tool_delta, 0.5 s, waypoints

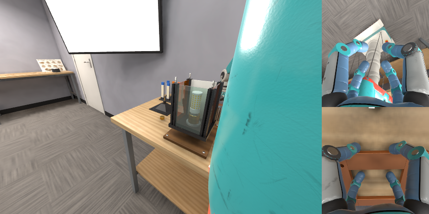R 372 298 607, -1 100 0, -13 0 99, 63, tips 0 -39 123, 37 0 122, 0 37 122, -37 0 123. L -342 -19 -266, -1 100 -2, -92 0 39, 35, tips 0 24 123, 24 0 123, 0 -25 123, -24 0 123. Base. Head -57 24. Camera 1074, 0 41 91, 100 0 0

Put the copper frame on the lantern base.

R501500508500500500502t500500500i502500501m500501501r500500500 L500500500500500500501t500499500i501500500m500499500r500500500 B500500500 E501500
